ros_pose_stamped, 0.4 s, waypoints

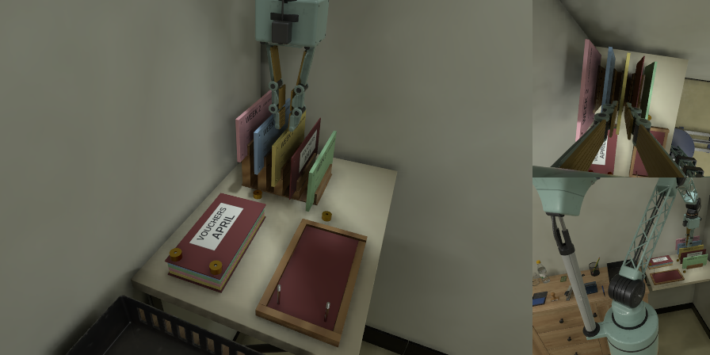R 660 -604 186, 0 0 -100, -100 -1 0, 18. Camera 423 61 510, 33 -76 -57, -92 -40 1
pose: {position: {x: 0.6603, y: -0.6041, z: 0.1864}, orientation: {x: -0.710, y: 0.704, z: 0.000, w: 0.001}}
gripper: {position: 0.0181}

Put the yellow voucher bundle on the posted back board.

pose: {position: {x: 0.6596, y: -0.6049, z: 0.1636}, orientation: {x: -0.710, y: 0.704, z: 0.000, w: 0.001}}
